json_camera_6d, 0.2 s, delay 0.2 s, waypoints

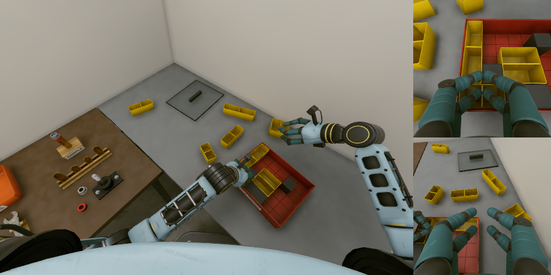R 296 -26 611, -47 -9 88, 77 -53 36, 16, tips 19 -16 131, 19 16 131, -19 16 131, -19 -17 131. L 144 136 645, 50 10 86, 63 64 -44, 0, tips 19 9 129, 19 -6 128, -19 -7 130, -19 8 130. Base. Head 3 56. Camera 673, 0 -56 -83
{"right": {"position": [0.296, -0.026, 0.611], "rotation": [-0.429, -0.844, -0.321, 0.768, -0.528, 0.362], "gripper": 0.016, "thumb": [0.019, -0.016, 0.131], "index": [0.019, 0.016, 0.131], "middle": [-0.019, 0.016, 0.131], "ring": [-0.019, -0.017, 0.131]}, "left": {"position": [0.144, 0.136, 0.645], "rotation": [0.596, -0.762, -0.255, 0.632, 0.640, -0.436], "gripper": 0.000, "thumb": [0.019, 0.009, 0.129], "index": [0.019, -0.006, 0.128], "middle": [-0.019, -0.007, 0.130], "ring": [-0.019, 0.008, 0.130]}, "base": [0.000, 0.000, 0.000], "head": [0.052, 0.970]}

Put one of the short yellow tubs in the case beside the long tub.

{"right": {"position": [0.296, -0.025, 0.610], "rotation": [-0.429, -0.844, -0.321, 0.768, -0.528, 0.362], "gripper": 0.016, "thumb": [0.019, -0.016, 0.131], "index": [0.019, 0.016, 0.131], "middle": [-0.019, 0.015, 0.131], "ring": [-0.019, -0.017, 0.132]}, "left": {"position": [0.144, 0.124, 0.628], "rotation": [0.589, -0.762, -0.268, 0.632, 0.641, -0.435], "gripper": 0.022, "thumb": [0.019, 0.019, 0.131], "index": [0.019, -0.019, 0.131], "middle": [-0.019, -0.017, 0.131], "ring": [-0.019, 0.017, 0.131]}, "base": [0.000, 0.000, 0.000], "head": [0.051, 0.969]}
